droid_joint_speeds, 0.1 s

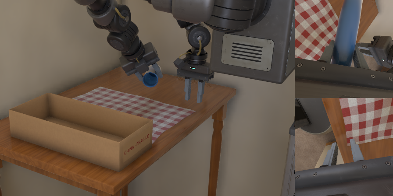R joints 99 6 -137 138 -48 -26 -58, 299 -156 64, 0 1 -100, 100 -5 0, 32. L joints 97 8 -126 106 -16 4 -48, 417 -83 131, -16 -62 -77, -77 -41 49, 44. Torso joints 732. Base. Camera -249 1207 628, 43 -82 -36, -88 -48 3

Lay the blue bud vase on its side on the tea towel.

[-0.06, 0.01, -0.02, -0.04, 0.00, -0.05, -0.04, 0.71, -0.54, 0.39, 0.07, 0.10, -0.20, -0.50, -2.07, 0.71, 0.020, 0.000, 0.000, 0.00]
